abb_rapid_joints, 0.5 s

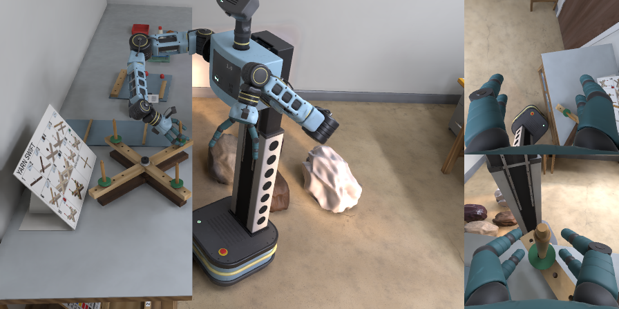R joints 90 27 -117 95 -40 73 159, 295 -31 123, -71 28 -65, 36 93 0, 58, tips 19 -37 131, 19 37 131, -19 37 131, -19 -37 131. L joints 135 91 -93 114 -97 110 -23, 402 471 436, 42 24 -88, 73 -67 16, 112, tips 19 66 131, 19 -66 131, -19 -66 131, -19 66 131. Torso joints 752. Base. Camera 1019 1271 1196, -48 -63 -61, -83 56 7
T_ROB_R: MoveAbsJ [89.6,26.5,-116.9,94.9,-39.9,72.6,158.9], vmax, fine, tool0;
T_ROB_R: g_MoveTo 57.9;
T_ROB_R: Set_thumb [18.7,-37.0,130.9];
T_ROB_R: Set_index [18.6,37.1,131.0];
T_ROB_R: Set_middle [-18.6,36.5,130.9];
T_ROB_R: Set_ring [-18.6,-36.5,131.0];
T_ROB_L: MoveAbsJ [135.1,90.5,-93.5,113.8,-97.1,110.0,-23.3], vmax, fine, tool0;
T_ROB_L: g_MoveTo 111.7;
T_ROB_L: Set_thumb [18.6,66.1,131.0];
T_ROB_L: Set_index [18.6,-66.1,131.1];
T_ROB_L: Set_middle [-18.6,-66.1,131.1];
T_ROB_L: Set_ring [-18.6,66.1,131.0];
Set_torso [751.9];
Set_base [0.0,0.0,0.0];

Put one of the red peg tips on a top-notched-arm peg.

T_ROB_R: MoveAbsJ [101.1,31.2,-110.9,102.3,-33.0,79.7,166.7], vmax, fine, tool0;
T_ROB_R: g_MoveTo 55.4;
T_ROB_R: Set_thumb [18.7,-34.1,130.9];
T_ROB_R: Set_index [18.6,33.4,131.0];
T_ROB_R: Set_middle [-18.6,34.2,130.9];
T_ROB_R: Set_ring [-18.6,-34.1,131.0];
Set_base [0.1,-0.1,0.0];
